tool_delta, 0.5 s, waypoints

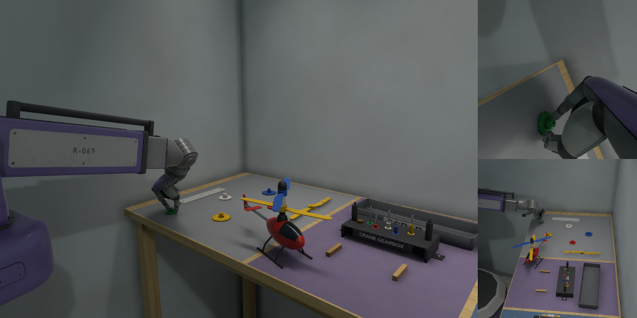R -226 375 1030, 18 93 33, -87 0 49, 6, tips 15 28 122, 16 63 122, 6 36 87, -9 32 78, -18 32 70. Base. Camera 399, -1 22 98, 100 3 0

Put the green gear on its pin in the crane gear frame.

R501500503500500500494t499509500i500497499m499500499r500499499l500500500 B500500500
